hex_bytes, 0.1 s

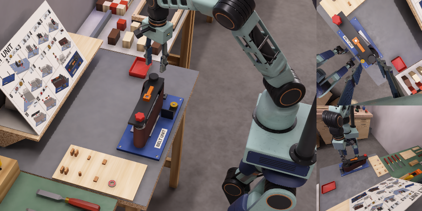R 31 1169 1390, 0 100 -1, -78 0 62, 54. Base. Camera 1400, 2 71 71, 100 -3 0

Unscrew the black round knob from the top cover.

7FE81C84C7E67FFAAC9B3800800800
